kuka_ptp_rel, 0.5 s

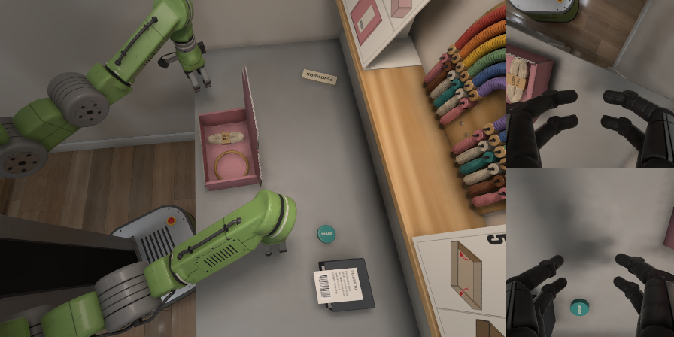R joints 0 -15 80 43 49 -134 -22, 519 -201 86, 4 -1 -100, 32 95 1, 69, tips 19 -43 146, 18 43 147, -18 43 146, -18 -42 147. L joints 16 0 79 29 52 -137 -54, 538 329 118, 0 0 -100, 0 100 0, 30, tips 19 23 130, 18 -23 130, -18 -23 130, -18 23 131. Torso joints 653. Base. Camera 450 -261 799, 14 32 -94, 88 -47 -2

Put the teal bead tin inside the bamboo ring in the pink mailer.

R: PTP_REL {A1 6.66, A2 34.55, A3 -28.94, A4 -15.13, A5 -8.95, A6 15.39, A7 -15.83}
R: GRIP(69.4)
L: PTP_REL {A1 0.02, A2 -0.11, A3 0.10, A4 0.05, A5 0.03, A6 -0.03, A7 0.00}
L: GRIP(29.8)
